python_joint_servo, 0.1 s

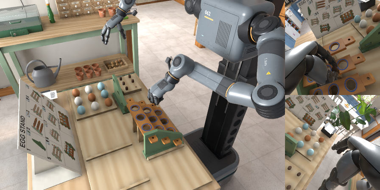R joints 6 138 -41 118 -28 13 154, 470 -415 288, 0 0 -100, 100 0 0, 96, tips 17 -13 122, 29 106 123, 6 107 125, -18 107 121. L joints 50 56 -80 133 21 -77 104, 454 31 158, -4 -18 -98, -100 -7 5, 2, tips 16 -34 123, 25 -59 125, 6 -45 63, -14 -43 56. Torso joints 740. Base. Camera 840 681 812, -34 -69 -63, -89 45 -2
right.servo_j([0.109, 2.409, -0.714, 2.055, -0.496, 0.223, 2.682])
right.gripper.move(0.096)
right.move_thumb(0.017, -0.013, 0.122)
right.move_index(0.029, 0.106, 0.123)
right.move_middle(0.006, 0.107, 0.125)
right.move_ring(-0.018, 0.107, 0.121)
left.servo_j([0.878, 0.970, -1.397, 2.325, 0.372, -1.342, 1.812])
left.gripper.move(0.002)
left.move_thumb(0.016, -0.034, 0.123)
left.move_index(0.025, -0.059, 0.125)
left.move_middle(0.006, -0.045, 0.063)
left.move_ring(-0.014, -0.043, 0.056)
torso.move(0.740)
base.move(0.000, 0.000, 0.000)

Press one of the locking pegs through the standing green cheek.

right.servo_j([0.109, 2.410, -0.715, 2.056, -0.497, 0.222, 2.683])
left.servo_j([0.811, 1.163, -1.371, 2.405, 0.358, -1.249, 1.803])
left.gripper.move(0.000)
left.move_thumb(0.020, -0.048, 0.119)
left.move_index(0.024, -0.044, 0.119)
left.move_ring(-0.013, -0.043, 0.056)
